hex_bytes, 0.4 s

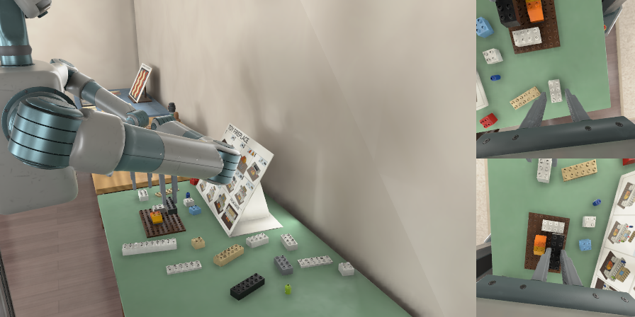R -237 599 1250, 0 100 0, 94 0 35, 24. L -373 623 1431, 0 100 0, -94 0 -34, 47. Base. Camera 675, 0 34 94, 100 0 0

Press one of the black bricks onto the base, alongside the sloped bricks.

7E97F9889800800800FF08017FB807800800800A14800800800
